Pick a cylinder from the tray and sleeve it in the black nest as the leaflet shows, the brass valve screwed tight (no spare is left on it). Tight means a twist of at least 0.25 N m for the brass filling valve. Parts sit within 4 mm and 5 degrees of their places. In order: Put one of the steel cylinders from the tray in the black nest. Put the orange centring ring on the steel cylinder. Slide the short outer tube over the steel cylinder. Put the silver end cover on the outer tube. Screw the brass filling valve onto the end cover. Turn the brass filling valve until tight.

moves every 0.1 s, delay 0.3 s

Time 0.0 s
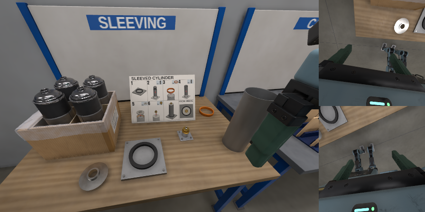C534 R547532272500600500600500499110e614514273 L378538285500600500600500500110e361507214

hold
L497500504503500500500e500500498
L493500509506500500500e501498494
L488500515511500500500e499503493
L484499520515500500500
L482499522516500500500
L481500523517500500500
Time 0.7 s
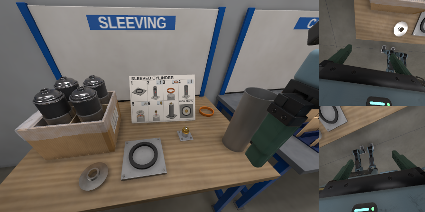C534 R547532272500600500600500499110e614514273 L376538288500600507600500500110e361507213

L481499524517500500500
L482498524517500501500
L481498523517500501500
L482498524518500500500
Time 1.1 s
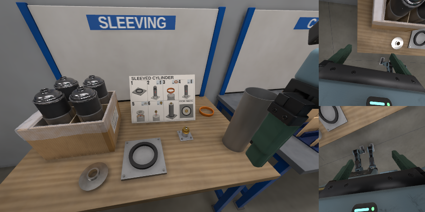C534 R547532272500600500600500499110e614514273 L368537297500595531600500500110e358515211

L483498524517500500500
L483497522516500501500
L484497518515500501500
L487498514512500500500
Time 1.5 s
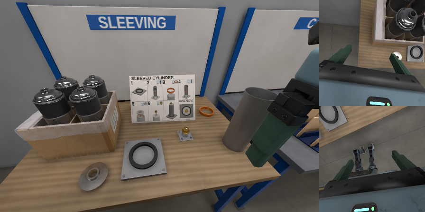C534 R547532272500600500600500499110e614514273 L360536308500584554600499500110e355528212

L491498509508500500500
L496499504
hold
hold
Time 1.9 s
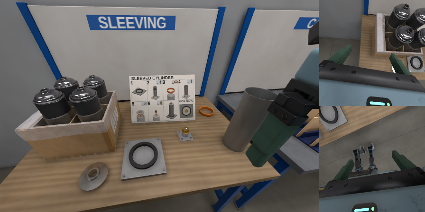C534 R547532272500600500600500499110e614514273 L354536315500572569600500500110e355527207

R500499500 L500499500
R500495500e501494498 L500495500e500495499
R500488499e501486496 L500488499e500487498
R500481499501500500500e500480496 L500480499e500480498
R500476499e499477496 L500474499501500500500e500479500
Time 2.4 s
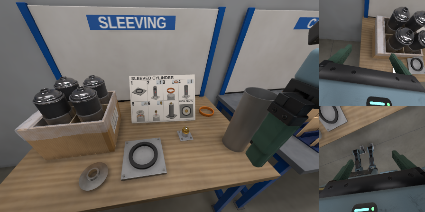C534 R548531272500600500600500499110e614514273 L353535316500571571600500500110e355527206

R500474500e499477496 L500474500e499483502
R500475500e499477496 L500475500e499484503
R500478500e500479496 L500478500e499483502
R500480500e500480496 L500479500e499483501
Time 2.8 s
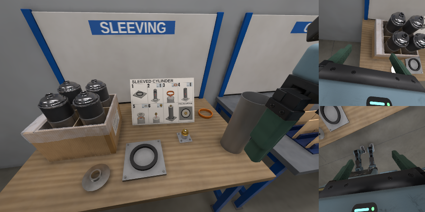C534 R547531274500600501600500499110e614513274 L353534317500570571600500500110e355527208

R500481499e500481497 L500481500e499484501
R500480500e500479496 L500480500e499483501
R499479500e500478495 L500478500e499483502
R500481500e500480495 L500481500e499485502
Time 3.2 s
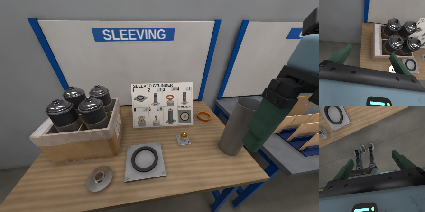C534 R548530277500600500600500499110e614513275 L353533320500570571600500500110e355529212

R500484501e501483496 L500486501e499486501
R500491502e502486496 L500493502e499484499
R500498502499500500500 L500500502499499500500e500490499
hold
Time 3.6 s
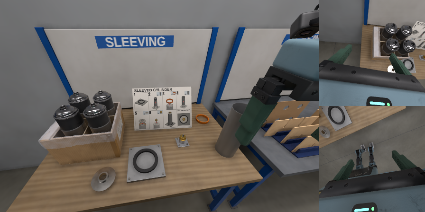C534 R547531280500600500600500499110e614514277 L353534324500570571600500500110e355532217

hold
hold
hold
hold
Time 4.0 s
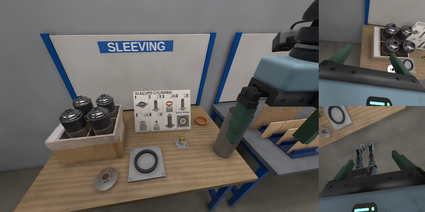C534 R548535284500600499600500499110e614517279 L353540327499571570600500501110e354534219

B500498502
R500500500 B501494506
B503490510
B504486513
